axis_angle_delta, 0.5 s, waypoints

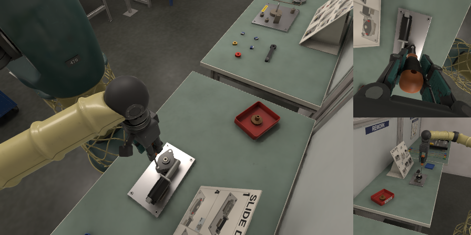R 699 -38 221, 1 0 -100, -99 -11 -1, 30. Camera 960 -134 746, -44 36 -83, 71 70 -8

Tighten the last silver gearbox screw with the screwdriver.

position: 0.0 0.2 -0.1; rotation: -0.01 0.00 1.00 57.1; gripper: 2.1
